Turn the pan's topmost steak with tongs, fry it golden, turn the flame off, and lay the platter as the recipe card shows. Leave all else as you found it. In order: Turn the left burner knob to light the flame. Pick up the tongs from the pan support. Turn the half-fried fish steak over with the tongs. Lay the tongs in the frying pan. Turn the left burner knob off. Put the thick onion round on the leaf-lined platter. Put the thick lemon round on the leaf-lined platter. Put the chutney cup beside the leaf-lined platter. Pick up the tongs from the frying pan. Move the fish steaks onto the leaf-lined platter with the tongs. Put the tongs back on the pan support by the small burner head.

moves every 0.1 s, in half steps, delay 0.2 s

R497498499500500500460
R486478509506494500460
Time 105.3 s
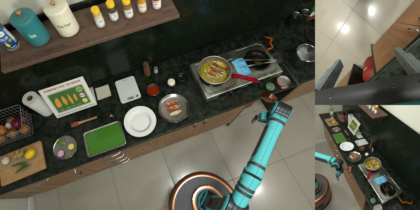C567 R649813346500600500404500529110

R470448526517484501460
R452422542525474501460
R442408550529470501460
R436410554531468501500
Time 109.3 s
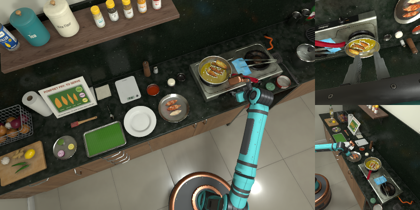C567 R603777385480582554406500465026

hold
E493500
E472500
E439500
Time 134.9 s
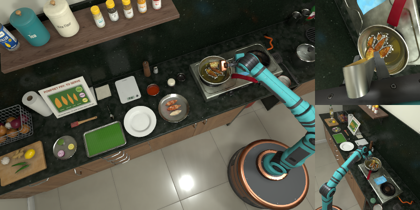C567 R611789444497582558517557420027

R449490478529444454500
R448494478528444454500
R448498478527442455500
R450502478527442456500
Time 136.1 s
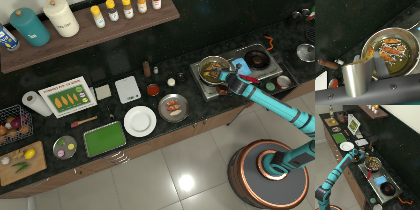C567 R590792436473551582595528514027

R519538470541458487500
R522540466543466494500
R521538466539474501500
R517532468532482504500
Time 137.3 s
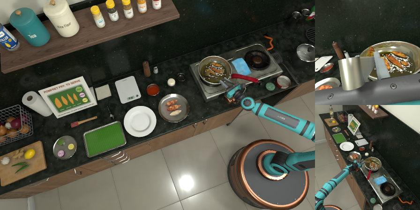C567 R597809425443507582582500557027

R514534476523498516500
R508518484513498509500
hold
hold
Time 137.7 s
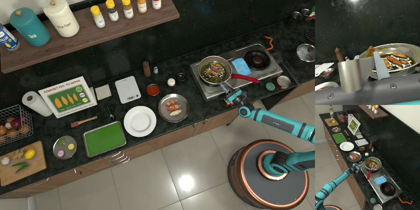C567 R599816421444490582582500557027

hold
R503496499500498500509
R502496501498498499500
R495486511490500493509
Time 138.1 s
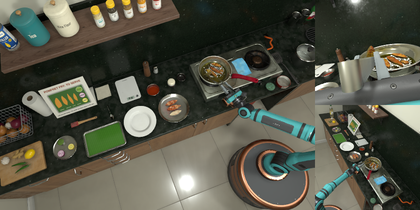C567 R599816421443489582582500557027

R488474521480500486509
R483462527472500481509
R482460526470498480509
R481464524475498483509
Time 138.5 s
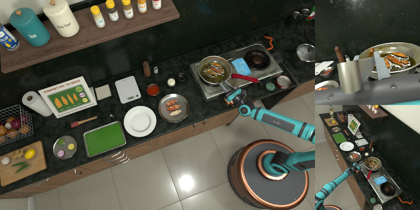C567 R598814423443497582582500557028

R481470521479498485500
R483474520482500487500
R486474520482500487500
R486474520484500489500
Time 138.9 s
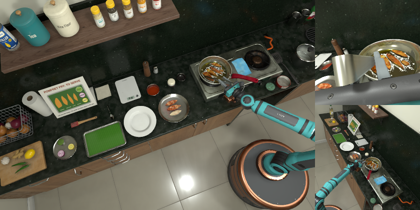C567 R594809428443515581582500558028

R485472521482500487500
R486468524479502488500
R484462526475506487500
R483460525472508488500
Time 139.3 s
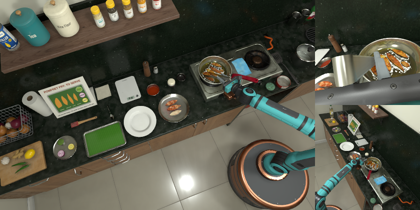C567 R592805431445528579582500557028

R486450517467516492500
R499432502462532504500
R511426490462548516500
R516436484466562527500
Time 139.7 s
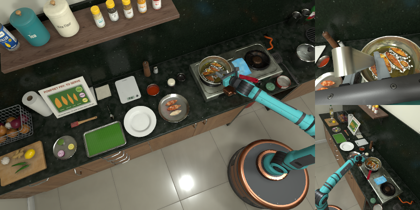C567 R589798436452544576586504552028

R515456487472570536500
R512472489478576539500
R511478488482580543500
R512482487483580542500
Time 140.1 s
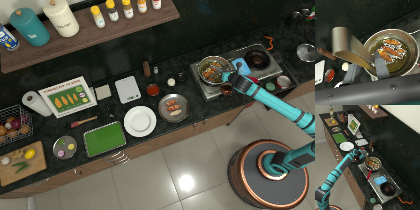C567 R591789434471554579595525517028

R512484486482580544500
R515488488484576545500
R518492489483576546500
R519498490485574547500
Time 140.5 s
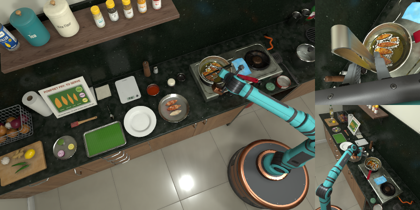C567 R592786432494559581583547471028

R523502491485572549500
R523506494485572551500
R527506494487572553500
R527510496487572553500
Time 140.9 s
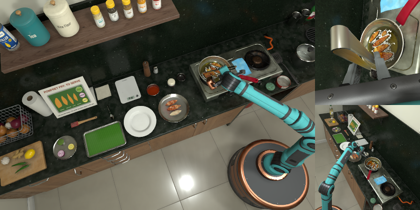C567 R595787430510567574548561438028

R524512495487570555500
R524512495486568556500
R522512495488566557500
R521514494488564558500
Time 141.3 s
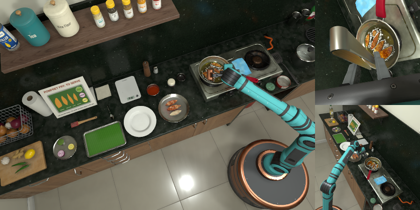C567 R599789430516577562499563423028

R519518493489562561500
R517518495488560564500
R516518495491558566500
R515518496492558567500
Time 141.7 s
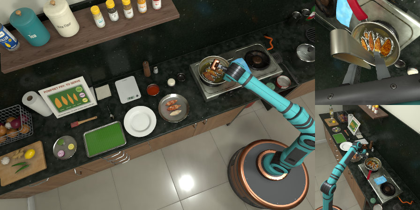C567 R602792429509585552451549428028

R516520496491558568500
R515518497491560568500
R514514497492548555500
R508506498497530535500
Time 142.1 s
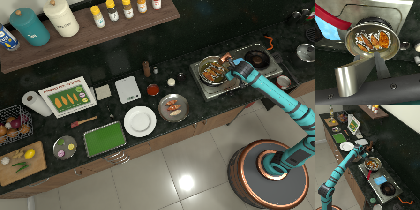C567 R604796429492588547416519450028

hold
hold
R503498499
hold
